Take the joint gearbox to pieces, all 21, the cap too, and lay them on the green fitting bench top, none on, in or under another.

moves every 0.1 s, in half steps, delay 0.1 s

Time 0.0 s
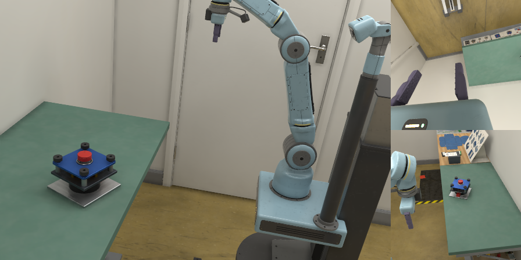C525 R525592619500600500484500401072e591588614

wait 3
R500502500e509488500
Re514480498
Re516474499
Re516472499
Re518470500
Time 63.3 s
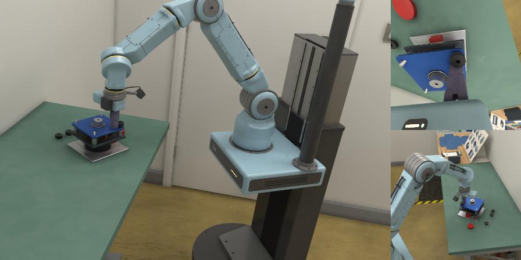C525 R452651553500600500579500439000e511558592

R538500500
R534500517
R526500533
R515498538
R496498536
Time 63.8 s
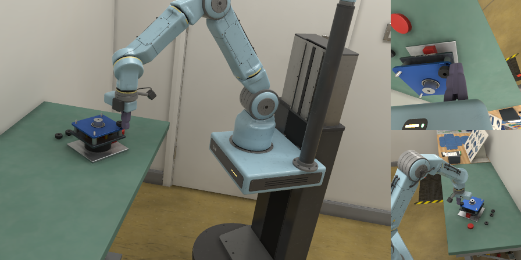C525 R460651556500600500579499439000e516554594

R478498536
R465498530
R463500517
R465500499
R466500483
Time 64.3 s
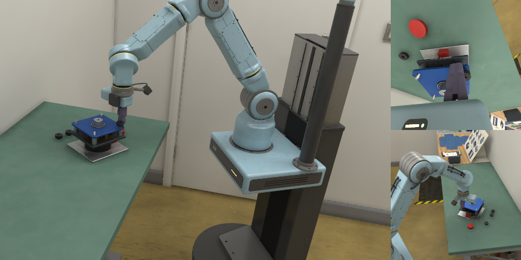C525 R453651563501600500579500438000e513556597

R474500467
R487500463
R504500464
R522500464
R536500471
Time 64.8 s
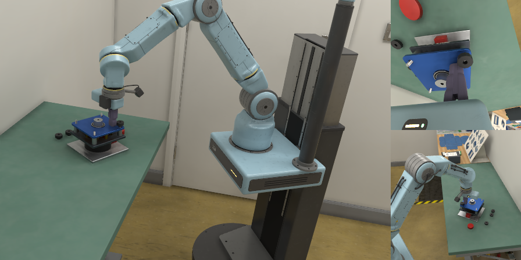C525 R451651555500600500579500439000e510559592

R537498483
R536500500
R534498517
R526498533
R513498537
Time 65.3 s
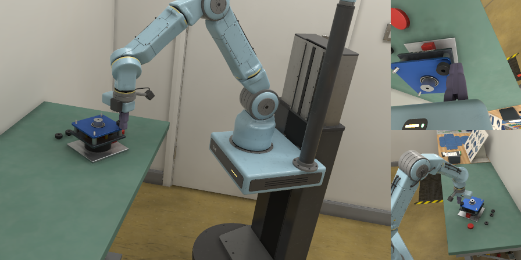C525 R459651555500600500579500439000e515555593

R498500537
R480500537
R465500530
R463500517
R462500500
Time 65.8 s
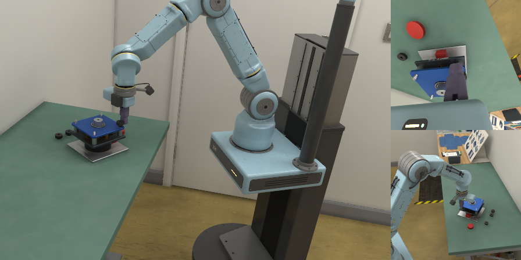C525 R455651563501600500579500438000e514555597

R464500483
R474500467
R486500464
R503500466
R520500468500500500531
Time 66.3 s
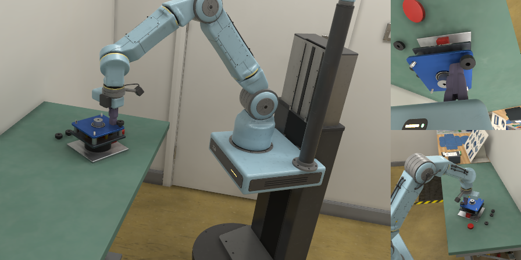C525 R449651556500600500579500438000e510559593

R527500473
R520500477
hold
R503500495
hold
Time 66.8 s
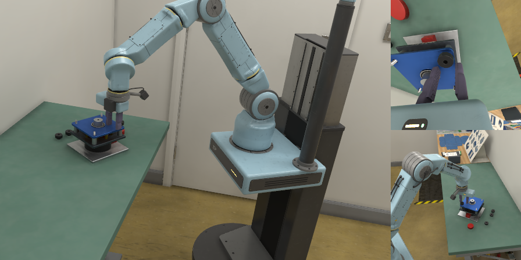C525 R454651551500600500579500439031e512558591

hold
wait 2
R509500504
R515500510
R517498515
R514500518
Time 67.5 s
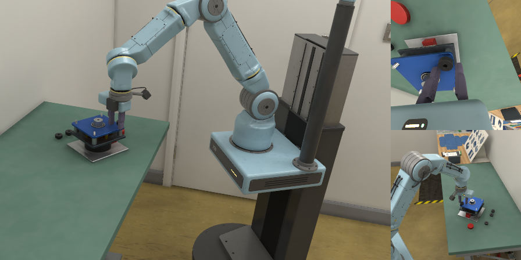C525 R456651553500600500579500439031e514557592

R508500515
R504500511
R500500504
hold
R500500500500502500488
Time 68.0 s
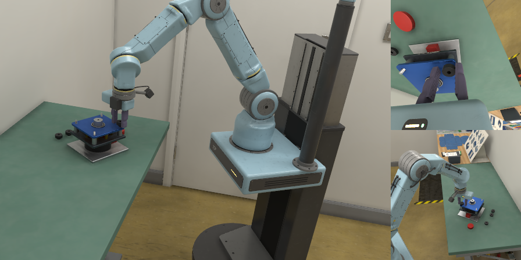C525 R457651556500600500579500439031e515556593

R500500500
hold
hold
hold
R500496500500498500494
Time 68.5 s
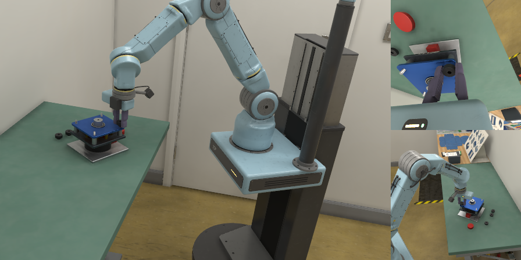C525 R457651556500600500578500438023e515556593

R500492500
hold
hold
hold
R490484515
